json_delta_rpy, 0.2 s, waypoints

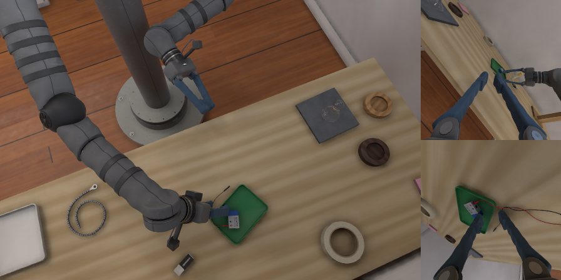R 711 -282 29, 29 40 -87, -82 -36 -44, 39. L 492 -86 103, 95 -19 -25, 1 -79 62, 15. Camera 771 -350 914, -23 23 -95, 73 68 -2

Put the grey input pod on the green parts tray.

{"right": {"position": {"x": -14.5, "y": 8.4, "z": -3.0}, "rotation": {"roll": -0.8, "pitch": 0.1, "yaw": 0.0}}, "left": {"position": {"x": 0.1, "y": 0.1, "z": 0.0}, "rotation": {"roll": 0.3, "pitch": 0.5, "yaw": 0.1}}}
